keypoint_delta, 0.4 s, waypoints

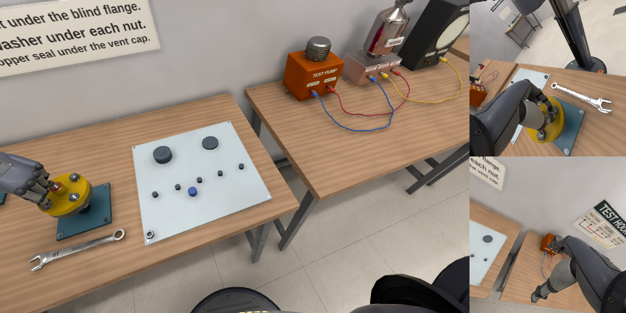R 215 93 397, 0 100 0, -17 0 99, 96, tips 15 -12 123, 21 106 124, 4 106 125, -13 107 122, -28 104 102. L -458 468 230, 0 100 0, -97 0 25, 5, tips 15 -33 124, 15 -62 125, 7 -45 62, -10 -43 56, -22 -41 51. Camera 602, 0 79 61, 100 0 0

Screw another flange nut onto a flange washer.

R500500500 L500502500507501502495501498t501487496i502513495m500500501r500501501l501500501
